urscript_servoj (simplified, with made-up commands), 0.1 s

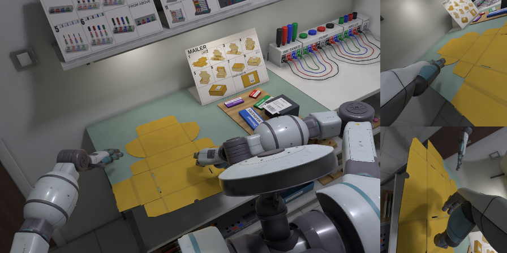R joints 120 40 -89 131 38 -76 31, 661 -8 849, 44 -28 -85, 57 82 2, 72, tips 21 11 153, 30 104 155, 6 104 155. L joints 107 73 -69 99 87 -56 4, 773 419 844, -3 -8 -100, -92 39 -1, 35, tips 73 -128 92, 37 -177 119, 6 -190 126. Torso joints 281. Base. Camera -270 260 1879, 75 -15 -64, -29 -95 -11
right: servoj([2.0962, 0.7016, -1.5618, 2.2915, 0.6667, -1.3178, 0.5423])
right: rq_move(100)
right: set_thumb([0.021, 0.011, 0.153])
right: set_index([0.030, 0.104, 0.155])
right: set_middle([0.006, 0.104, 0.155])
left: servoj([1.8661, 1.2700, -1.2122, 1.7363, 1.5225, -0.9691, 0.0659])
left: rq_move(180)
left: set_thumb([0.073, -0.128, 0.092])
left: set_index([0.037, -0.177, 0.119])
left: set_middle([0.006, -0.190, 0.126])
set_torso([0.281])
set_base([0.000, 0.000, 0.0000])

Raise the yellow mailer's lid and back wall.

right: servoj([2.1211, 0.6836, -1.6094, 2.3269, 0.6118, -1.2794, 0.4598])
left: servoj([1.8256, 1.2430, -1.1735, 1.6004, 1.7272, -0.9199, -0.2821])
left: rq_move(179)
set_torso([0.279])
set_base([0.000, 0.000, 0.0001])
